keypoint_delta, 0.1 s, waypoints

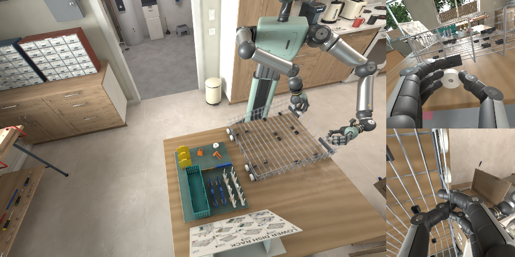R 642 847 853, 43 90 -11, 89 -40 21, 0, tips 0 1 140, 23 -12 139, 0 10 147, -23 -3 143. L 768 909 651, -95 12 -27, -22 34 91, 25, tips 0 23 145, 23 -16 145, 0 -20 146, -23 -21 147. Base. Camera 1014, -7 75 66, 100 10 0

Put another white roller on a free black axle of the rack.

R500497500499501500499501500t500525479i500500500m500475488r500490493 L500499502504495484498505511t500493498i500501500m500504499r500507498 B500500500
